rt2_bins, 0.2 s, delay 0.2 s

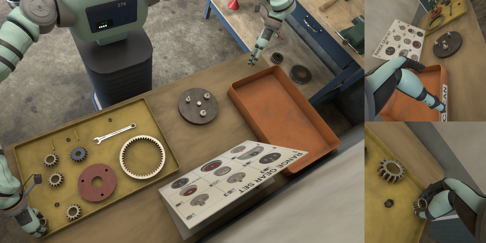R 649 -481 24, 0 0 -100, 100 0 0, 22, tips 13 22 105, 20 56 105, 6 56 105. L 437 461 178, 0 0 -100, -64 77 0, 81, tips 13 10 103, 18 -89 104, 3 -90 105. Base. Camera 833 -184 890, -32 29 -90, 47 88 12

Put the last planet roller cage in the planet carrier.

0 128 128 133 128 128 128 242 128 133 127 128 125 127 128 125 127 128 128 128 128 128 128 0 128 128 128 128 128 128 128 128 128 128 128 128
